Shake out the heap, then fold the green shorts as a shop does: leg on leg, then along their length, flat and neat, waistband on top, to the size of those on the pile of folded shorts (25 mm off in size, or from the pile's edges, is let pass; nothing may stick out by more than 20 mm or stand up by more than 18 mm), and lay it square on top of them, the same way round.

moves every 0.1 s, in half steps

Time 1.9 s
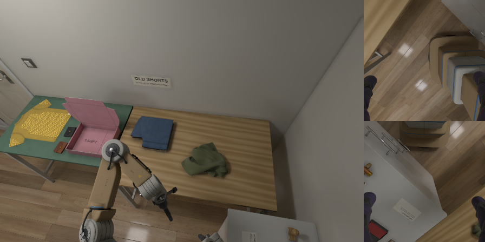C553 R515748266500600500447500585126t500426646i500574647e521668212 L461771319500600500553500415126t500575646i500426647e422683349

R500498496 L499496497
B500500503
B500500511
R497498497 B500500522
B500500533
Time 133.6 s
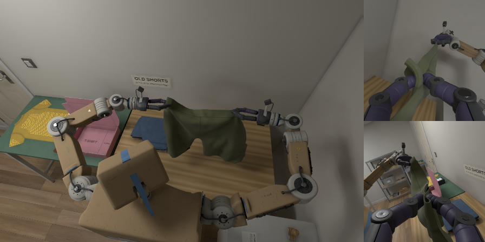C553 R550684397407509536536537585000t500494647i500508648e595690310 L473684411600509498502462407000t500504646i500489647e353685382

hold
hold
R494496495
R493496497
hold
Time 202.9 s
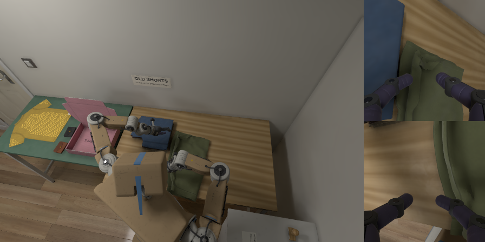C553 R458808385462589525587544477030t500476646i500523647e532736344 L457800451558572538579438495031t500524646i500477647e364732425

R511454505 L480460491
R508470502 L487474494
hold
hold
hold
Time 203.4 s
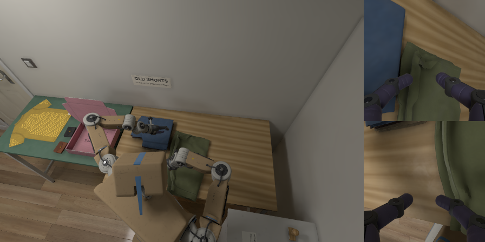C553 R460803386462589525587544477030t500476646i500523647e533732343 L454796451558572538579439496031t500524646i500477647e360731423

R525502489499500493500t500505500i500495500 L520508485506498511500t500495500i500505500e552478526
R548506482498500486500 L539520472512496523500e607456545
R560508479499502482500t500505500i500495500 L550524468514494526500t500495500i500505500e640454544
R558508478498502479500t500505500i500495500 L547526469514494526500t500495500i500505500
R556510479498502479500t500505500i500495500 L545526470514494528500t500495500i500505500
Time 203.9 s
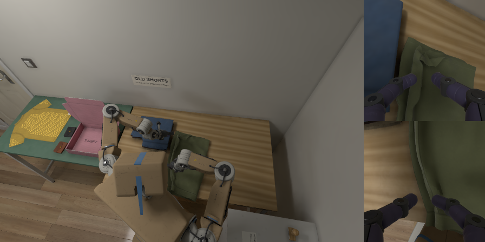C553 R473805382475594524592531475017t500483646i500517647e536729342 L464803445542578547590456493017t500517646i500483647e387722431

R552514478498502481500t500505500i500495500 L543528473514494528500t500495500i500505500
R553518476498500481500t500505500i500495500 L544530476514494526500t500495500i500505500
R553522476497500483500t500505500i500495500 L544534476515494525500t500495500i500505500
R552528473497502483500t500505500i500495500 L542536480515496525500t500495500i500505500e638518453
R548532471495500482500t500505500i500495500 L541540483515496525500t500495500i500505500e625518443
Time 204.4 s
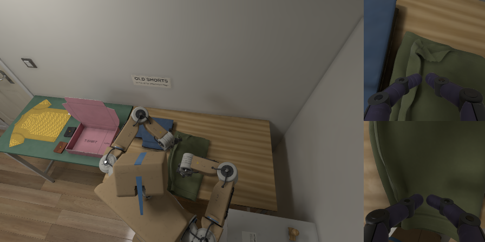C553 R488812376491597522595515474002t500491646i500510647e539728340 L475813440521578559598479493002t500509646i500490647e428721425

R546536472494500484500t500505500i500495500 L540540485513494524500t500495500i500505500e609528440
R543538473495500487500t500501500i500499500 L538540489512496521500t500499500i500502500
R541540473495500487500t500508496i500487494 L535542492511496518500t500491496i500513494
R535538476496500489500t500519490i500472484 L528540495510498516500t500481489i500528483
R527536479497500492500t500522487i500468480 L521536497508498510500t500478487i500532480
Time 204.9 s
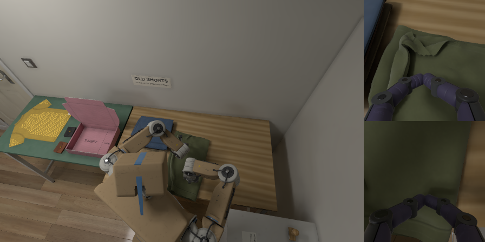C553 R499823370502598517596503474000t500495645i500506646e541732340 L484824439505573568600497495000t500505645i500494646e450732410

R523532484498500495500t500515492i500478488 L516532499507498508500t500485492i500522488
R517528488497500497500t500507496i500488494 L510526502505500504500t500493496i500512494
R510524493499500497500t500500499i500497499 L505522504t500499499i500503499
R504522495i500498499 L500518504t500500499i500502499
R501516498t500506497i500490495 L498514505
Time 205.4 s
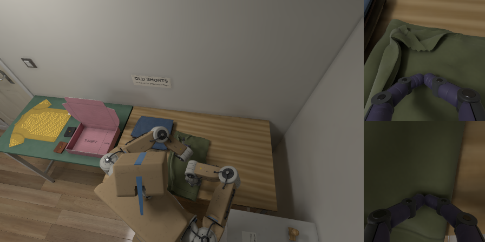C553 R502831368504599516596500474000t500493645i500507646e542737339 L487831440503572570600500496000t500507645i500493646e454740406

R500508500t500519490i500474484 L497508503
Rt500528481i500461470
R499498497t500528481i500461469
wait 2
Rt500527482i500460469
R498500499
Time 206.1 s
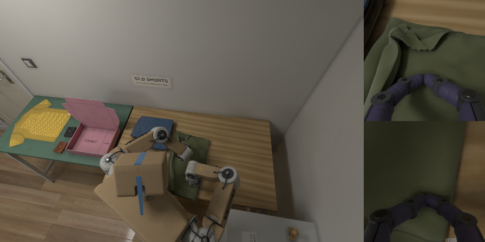C553 R502832368504599516596500474000t500496644i500506645e542738339 L486832441503572570600500496000t500507645i500493646e454741406

hold
hold
R499498497
R499500497
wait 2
R498500499
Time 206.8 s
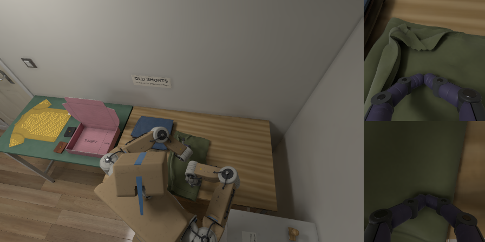C553 R502833368504599516596500474000t500496644i500506645e542739339 L486832441503572570600500496000t500507645i500493646e454741406

hold
hold
hold
R501498498 L494498513
L492498527
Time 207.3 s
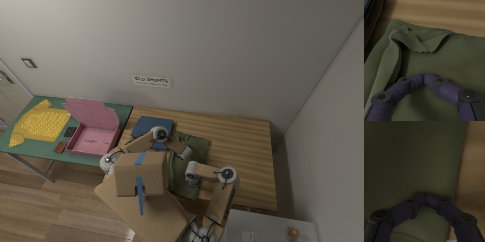C553 R502833368504599516596500474000t500496644i500506645e542739339 L486832444503572570600500496000t500507645i500493646e453741407

R499500497 L491498533
L489498533t500497499i500504498e478502525
L489498533t500486494i500519490e475510526
L489498533t500476486i500533477e476508524
R498498499 L489496533500500500500t500471481i500540469e477506522
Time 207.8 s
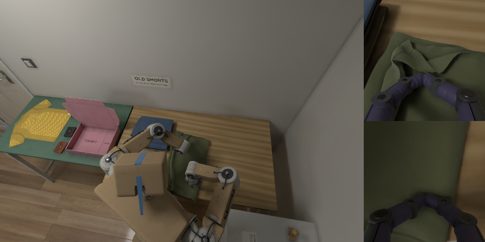C553 R502833368504599516596500474000t500496644i500506645e542739339 L483832453503572570600500496000t500504644i500494645e447742413

L490496531e474508523
R499500497 L489498528e475508521
L489498530e476508520
R501498498 L487496529e474512519
L488496527e477508516
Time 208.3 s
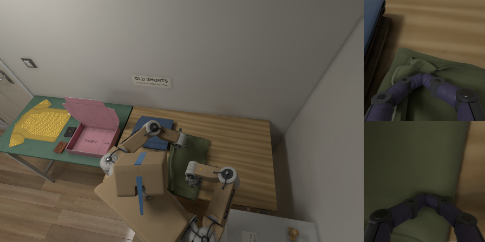C553 R502833368504599516596500474000t500496644i500506645e542740339 L481832461503572569600500496000t500504644i500494645e442744418

R499500497 L488498527e477506516
L489498528e478510514
L489496530e482508511
L489496530e484500510
L490496526e488500508
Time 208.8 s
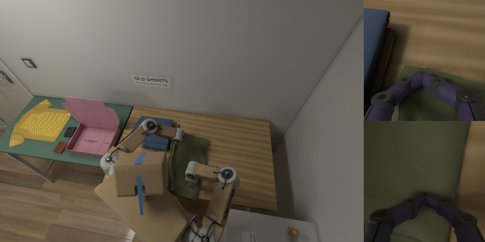C553 R502834368504599516596500474000t500496644i500506645e542740339 L478833469503572569600500496000t500504644i500494645e436745421

R499500497 L492494527
L493494525i500541470
L493494525
L493492525e489506506
L494490523i500541469e486510507
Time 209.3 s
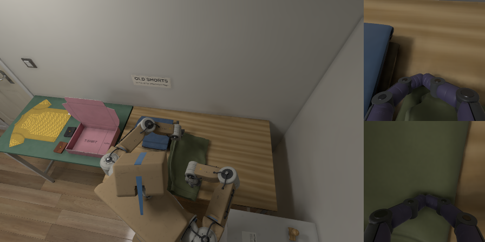C553 R502834368504599516596500474000t500496644i500506645e542740339 L476832477503572569600500496000t500504644i500494646e433745423

L495484515
L498474505
R501500498 L500468500t500475483i500537472
L501466498t500481488i500530480
L500464491t500487492i500522487
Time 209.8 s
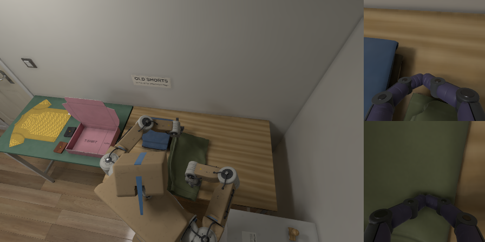C553 R502834368504599516596500474000t500496644i500506645e542740339 L476825479503572569600500496000t500504645i500494646e431742425

L496462485t500494496i500512493
L496462480t500501499i500502499
L496462480t500501499i500500499
L498462481
L498466481
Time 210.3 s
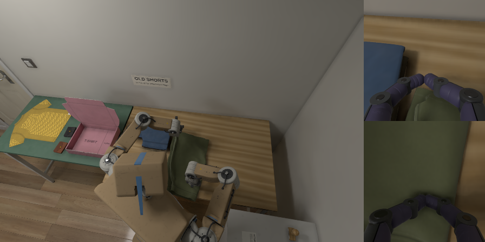C553 R502834368504599516596500474000t500496644i500506645e542740339 L475816474503572569600500495000t500507644i500493645e429736426

L497478488
L499490493t500503501i500498502
Li500499502
hold
L500496496498498499500t500510501i500490500
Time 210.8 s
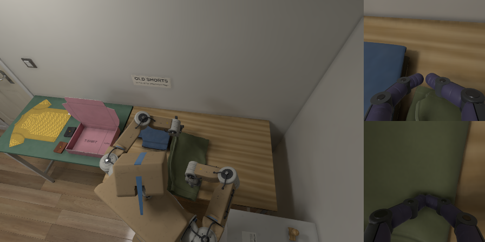C553 R502834368504599516596500474000t500496644i500506645e542740339 L475814473503572569600500496002t500510645i500491647e428734426

L500494487494490495500t500521501i500479500
L501494478488484488500t500530501i500469500
L501494474485480484500t500531500i500467500
L499494473485480484500i500477499e500490500
L501494474485480484500t500510499e503486499
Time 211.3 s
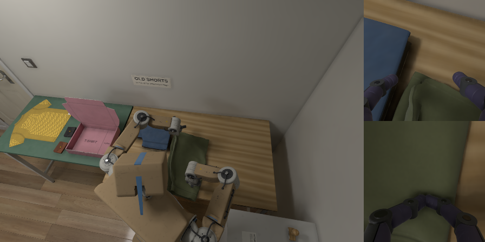C553 R502834368504599516596500474000t500496644i500506645e542740339 L475814468502580561599488512078t500548646i500454647e428733427

L503494475485480484500e502490501
L502496472485480484500i500499500e498488499
L502496472485480484500t500499500e498486499
L502496472484480486500e500492500
L502496472484478486500e498490499
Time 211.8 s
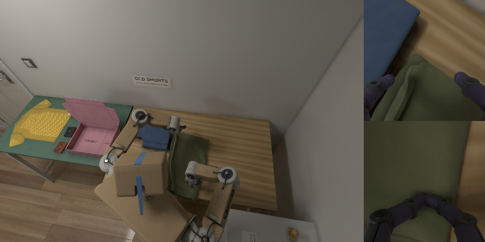C553 R502834368504599516596500474000t500496644i500506645e542740339 L476814460503587548591477535081t500549646i500451647e427728427

L502498472484476486500e501490498
L502498472484476486500e500496500
L504500471483476488500
L504502471483474490500
L504502471483472490500e511502496
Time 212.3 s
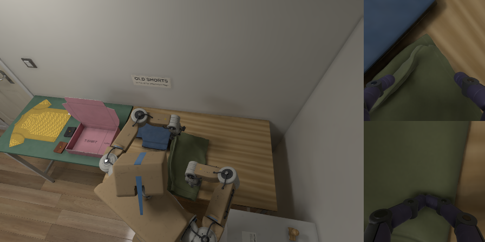C553 R502834368504599516596500474000t500496644i500506645e542740339 L477815454503593537578475557081t500549646i500452647e426728427

L506502472482470492500e511498494
L507502470482470492500e514500493
L507504470481470493500
L506506472481468493500
L508508473482468496500e519500491
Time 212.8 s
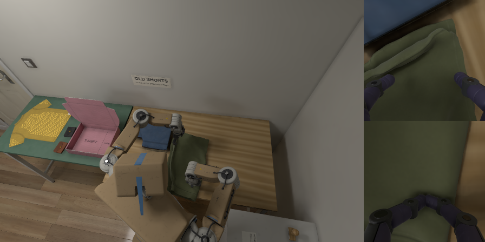C553 R502834368504599516596500474000t500496644i500506645e542740339 L478817446501598521556482581081t500549646i500452647e428729426

L508510473484470497500e523494488
L507508475484470497500e520502489
L505512476484472497500e514512493
L504512477486474498500
L505512480487478499500
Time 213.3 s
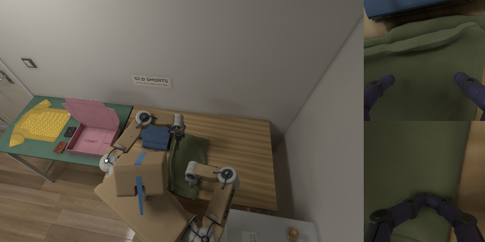C553 R502834368504599516596500474000t500496644i500506645e542740339 L480821440500600507532494595080t500549646i500452647e432729424

L504514482487480499500
L501516483490484498500
L500518485492488498500
L499516488496492500500
L499518488
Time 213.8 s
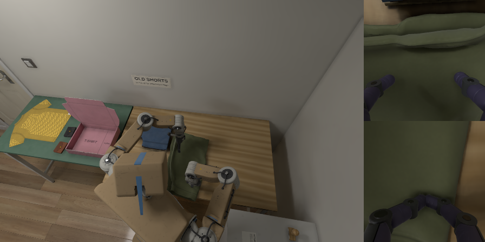C553 R502834368504599516596500474000t500496644i500506645e542740339 L481826437500600499521501598080t500549646i500452647e433734424

L500520491
L498520495
L495520496
L495518498
L487510499
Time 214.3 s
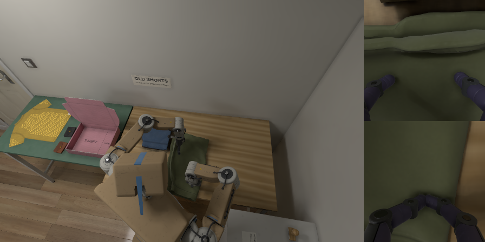C553 R502834368504599516596500474000t500496644i500506645e542740339 L480832436500600499521501598080t500549646i500452647e434738424

L480502500
L477498503
L477498503
L477498503
L478498501
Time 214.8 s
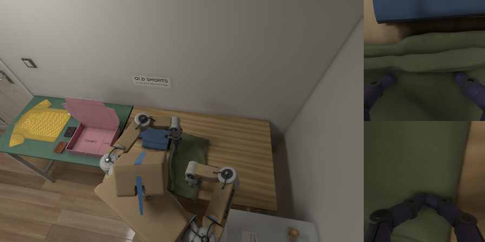C553 R502834368504599516596500474000t500496644i500506645e542740339 L474833437500600499521501598080t500549646i500452647e428738427

L477498503
L477498503
L477498503
L475498502
L475498502
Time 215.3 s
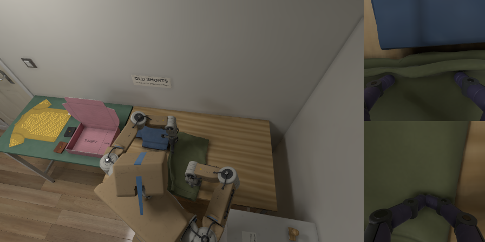C553 R502834368504599516596500474000t500496644i500506645e542740339 L468833439500600499521501598081t500549646i500452647e422738429

L478500501
L487500500i500501500
Lt500495501i500507500
L499498497t500491500i500513499
Lt500490500i500515499
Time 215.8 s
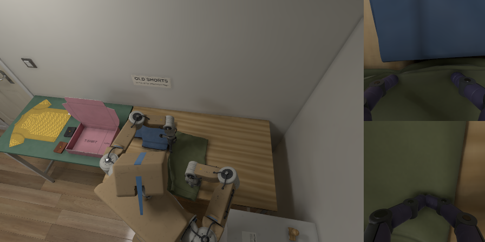C553 R502834368504599516596500474000t500496644i500506645e542740339 L466833439500600499521501598067t500542646i500459647e419738430

L500488496i500510499
L501478494t500493499i500507499
L499472493t500494500i500504500
L499470493
L500472487t500497500
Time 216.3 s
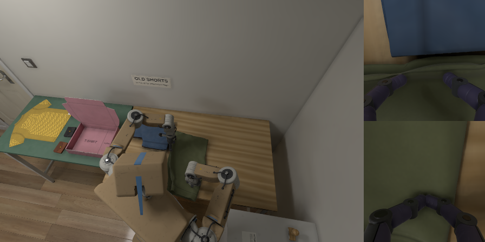C553 R502834368504599516596500474000t500496644i500506645e542740339 L465828438500600499521501598048t500533646i500469646e418735430

L498472479t500512500i500487501
L497474477t500516500i500483500
L496474476i500485500
L496474476500502500500e498474499
L497476479e504470495
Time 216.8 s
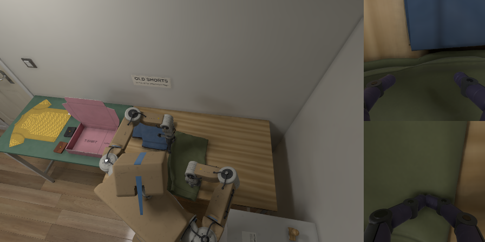C553 R502834368504599516596500474000t500496644i500506645e542740339 L464822433500600500522500598079t500548646i500452646e416730431

L498484486i500499500
L499492493
hold
hold
L496496470500494500500
L493494444500490500500
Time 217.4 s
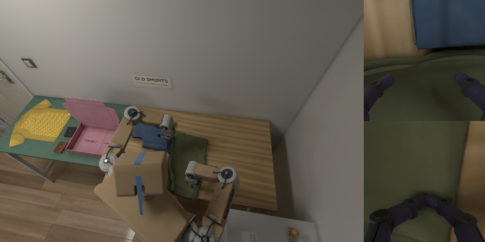C553 R502834368504599516596500474000t500496644i500506645e542740339 L464821428500600500519500598080t500549646i500452646e415728431

L492494435502490501500e505494498
L494496436500490500500e514484493
L493496438500488500500e517488492
L492496437499488502500
L493498439499490502500
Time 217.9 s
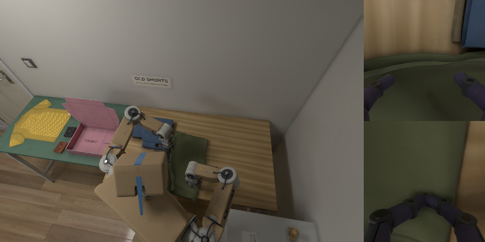C553 R502834368504599516596500474000t500496644i500506645e542740339 L462820413500600501510499600080t500549646i500452646e418726429

L492502441498490499500
L495504443498492499500
L496506446499492502500
L496508450499492502500
L496510452500494500500
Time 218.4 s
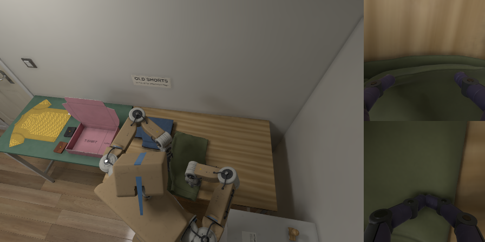C553 R502834368504599516596500474000t500496644i500506645e542740339 L460822399500600500501500600080t500549646i500452646e424728428

L495510454500494500500
L495512454500494500500
L498514457498494499500
L497514459498494499500
L497516459500494500500
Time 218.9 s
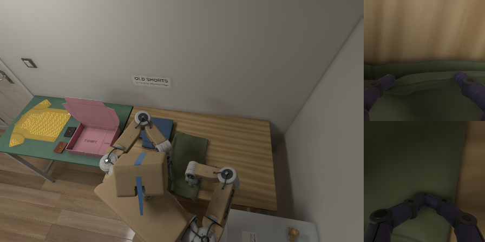C553 R502834368504599516596500474000t500496644i500506645e542740339 L459826388500600500495500600080t500549646i500452646e431733425

L498514462500496500500
L498508475
L498500490500498500500
L499498497
hold
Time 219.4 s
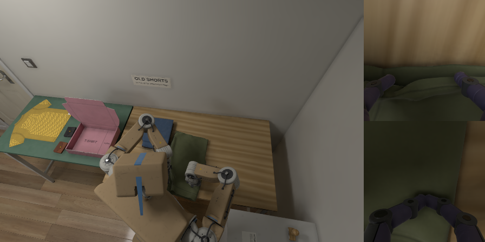C553 R502834368504599516596500474000t500496644i500506645e542740339 L459828383500600500493500600080t500549646i500452646e435735423

hold
hold
L499504497
L501510498
L503516497500498500500
L503520497500496500500
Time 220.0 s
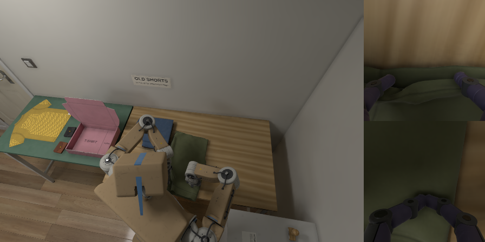C553 R502834368504599516596500474000t500496644i500506645e542740339 L460832383500600500492500600080t500549646i500452646e436738423

L501516498
L501510498
L501504498
hold
L499498497
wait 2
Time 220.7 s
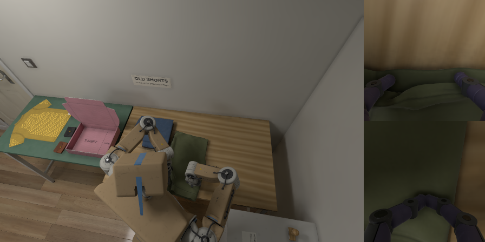C553 R502834368504599516596500474000t500496644i500506645e542740339 L460834383500600500491500600080t500549646i500452646e436740422

L499498497500498500500
hold
L501500498
hold
L499498497
hold
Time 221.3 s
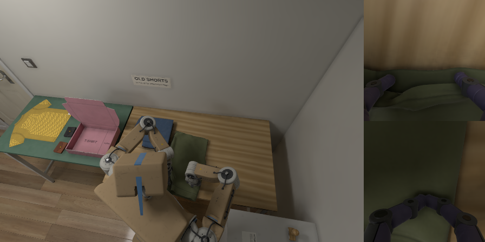C553 R502834368504599516596500474000t500496644i500506645e542740339 L460834383500600500490500600080t500549646i500452646e436741422

R500500496 L500498496
R499500493
R500500491 L500498491
R499500488 L497498488
R499500484 L496500485
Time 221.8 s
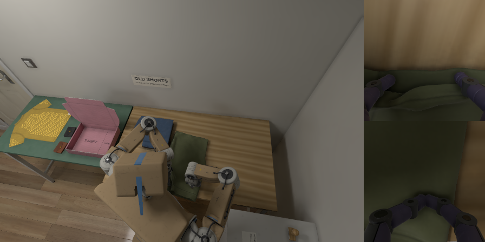C553 R502834366504599517596500474000t500496644i500506645e542740339 L460835381500600500490500600080t500549646i500452646e437741421

R498500481 L497498483
R498502481 L496498480
R498502481 L496500480
R498502481i500460470 L498498481
R498502481 L498498481
